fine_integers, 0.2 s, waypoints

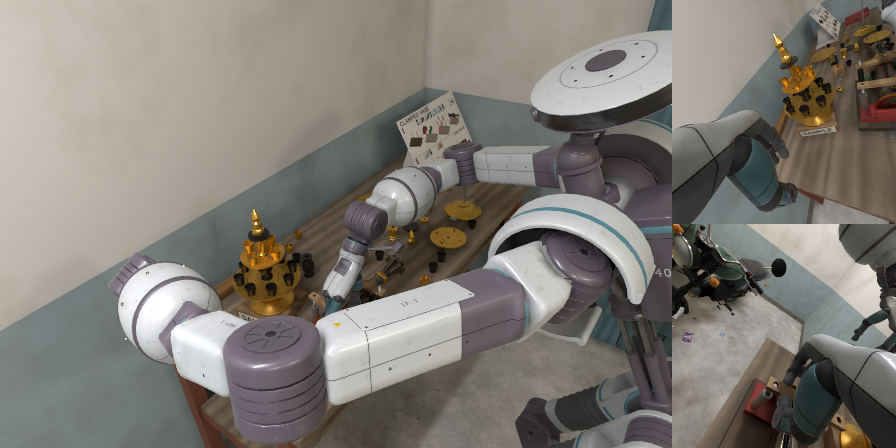R 524 227 120, 1 7 -100, 2 100 7, 6, tips 25 39 133, 27 74 135, 9 55 79. L 745 499 203, 0 0 -100, -64 76 0, 43, tips 21 -26 153, 30 -89 155, 5 -90 155. Base. Camera -60 870 983, 56 -62 -56, -77 -63 -7
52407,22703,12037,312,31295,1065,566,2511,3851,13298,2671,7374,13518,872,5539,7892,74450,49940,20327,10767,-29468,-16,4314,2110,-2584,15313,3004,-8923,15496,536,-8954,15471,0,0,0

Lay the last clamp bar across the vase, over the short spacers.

52407,22703,11837,246,31314,935,0,2525,4650,12968,2775,6638,13235,875,5466,7950,74403,49904,20380,10767,-29467,-16,4414,2120,-2549,15311,3005,-9003,15399,538,-8948,15475,27,-16,1
